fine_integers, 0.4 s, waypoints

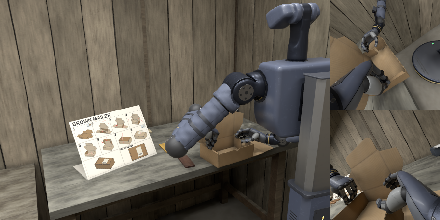R 431 10 888, -1 97 -23, 94 9 34, 44, tips 18 19 124, 21 78 125, 4 79 125, -11 80 122, -27 82 109. L 372 214 893, -3 13 -99, -24 96 13, 0, tips 12 -44 123, 22 -46 124, 4 -49 124, -13 -51 121, -27 -53 110. Base. Camera -893 744 1522, 93 -22 -30, -24 -97 -4
43069,1033,88828,-11443,-16664,-13151,4402,1846,1939,12413,2070,7822,12522,438,7859,12548,-1065,7993,12162,-2722,8233,10895,37181,21442,89263,3756,-31001,-2078,0,1248,-4402,12279,2161,-4554,12385,392,-4853,12391,-1287,-5113,12147,-2732,-5326,10963,0,0,0

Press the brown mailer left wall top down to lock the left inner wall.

43091,978,88161,-11506,-16606,-13081,4833,1500,1549,12408,2068,7843,12524,442,7785,12565,-1242,7957,12172,-2716,8222,10897,37175,21421,87927,3719,-30930,-2117,0,1378,-4257,12226,2190,-4957,12474,398,-4958,12485,-1287,-5184,12147,-2739,-5319,10963,-2,0,-2
